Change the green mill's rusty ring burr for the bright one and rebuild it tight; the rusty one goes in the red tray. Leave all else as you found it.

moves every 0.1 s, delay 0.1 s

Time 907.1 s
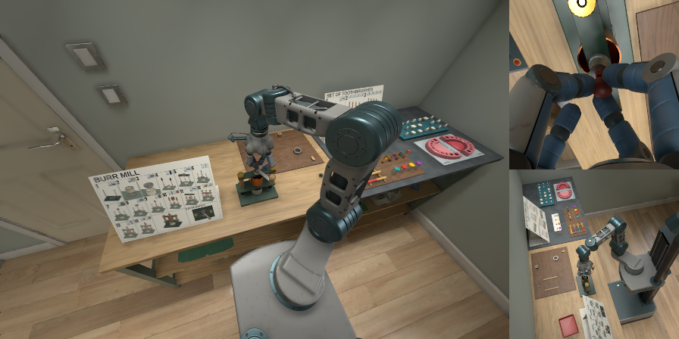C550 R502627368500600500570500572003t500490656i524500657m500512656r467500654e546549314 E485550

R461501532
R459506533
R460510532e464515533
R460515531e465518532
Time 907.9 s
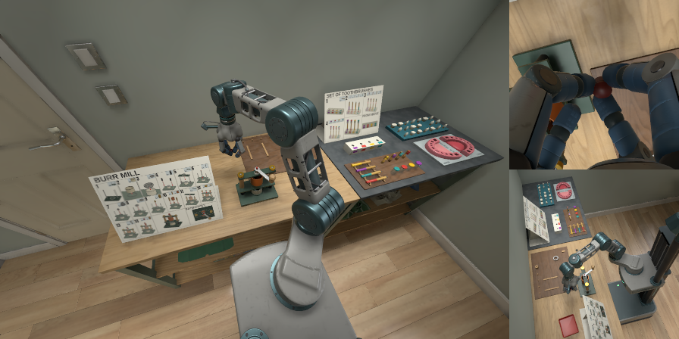C550 R473635391501600499570500572003t500490656i524500657m500512656r467500654e520560338 E485550

R477544518
R482547515
R487550511
R491551508e488525513
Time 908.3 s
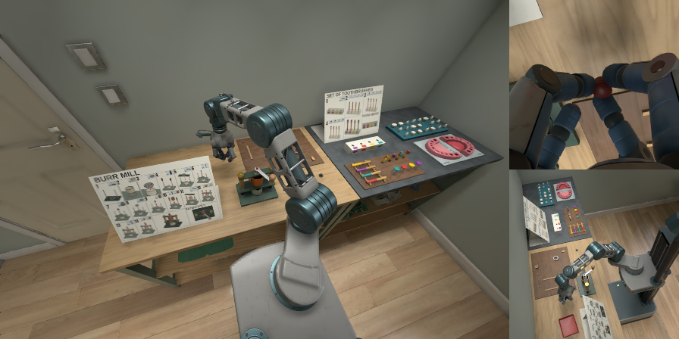C550 R462655400501600499570500572003t500490656i524500657m500512656r467500654e506572349 E485550

R495551504
R498547502
R499536501
R500525500
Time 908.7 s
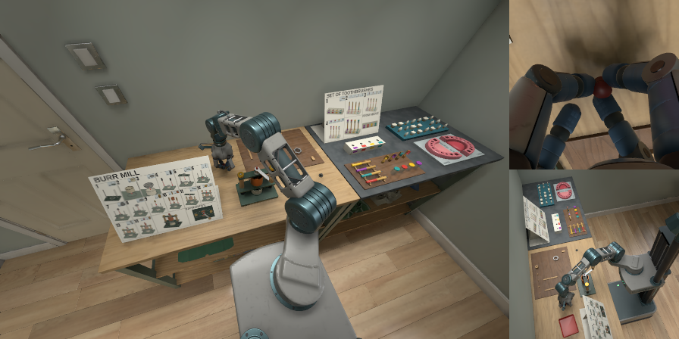C550 R459675401501600499570500572003t500490656i524500657m500512656r467500654e502581353 E485550

R501515500
R501509500
R501504500
hold
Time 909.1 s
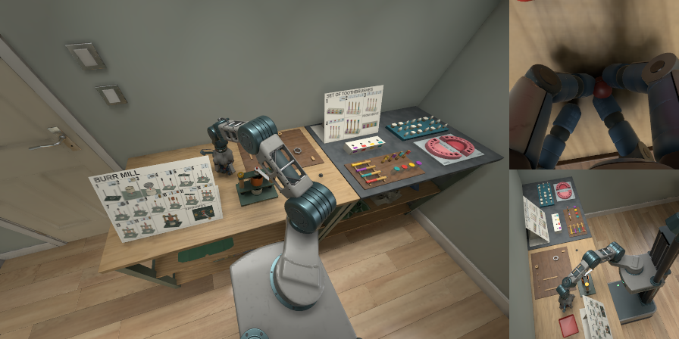C550 R459680402500600500570500572003t500490656i524500657m500512656r467500654e502582354 E485550

hold
R501502500
R501501500
R500500500
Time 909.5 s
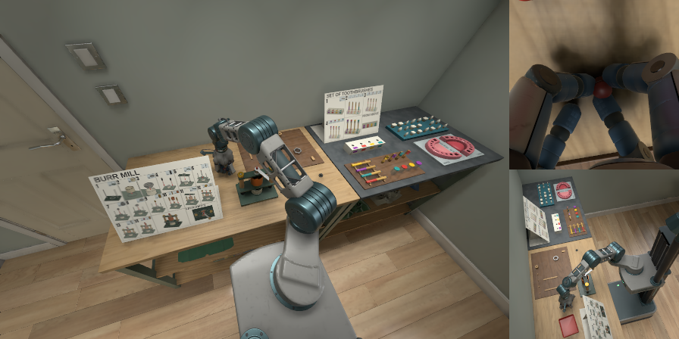C550 R459680402500600500570500572003t500490656i524500657m500512656r467500654e502582354 E485550

hold
hold
Rt500494497i497500496m500500497
Rt500489498i508500499m500508500
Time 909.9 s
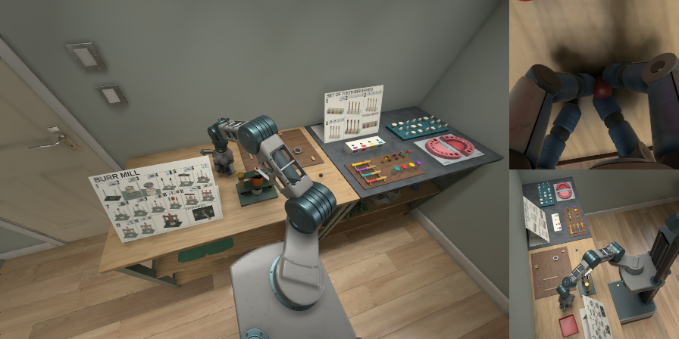C550 R459680401500600500570500572005t500488655i525500657m500512656r467500654e502582354 E485550

Rt500489498m500508500
Rt500487499i507500498m500508499
Rt500491502i511500500m500508500r500500501
Rt500495503i508500501m500506501r500500502
